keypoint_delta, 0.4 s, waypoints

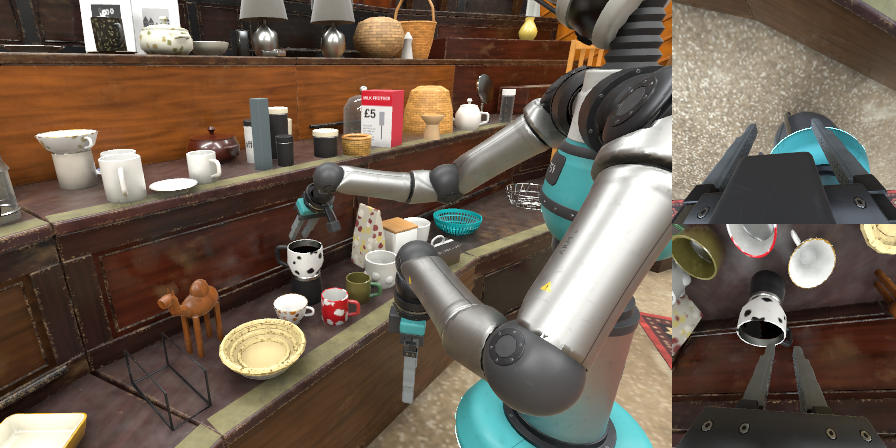R -101 401 993, -36 79 50, -85 -6 -52, 26. L 127 515 587, 0 100 0, 25 0 97, 80. Camera 631, 0 35 94, 100 1 0

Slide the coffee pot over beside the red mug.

R500506500500499500500499500 L500506500
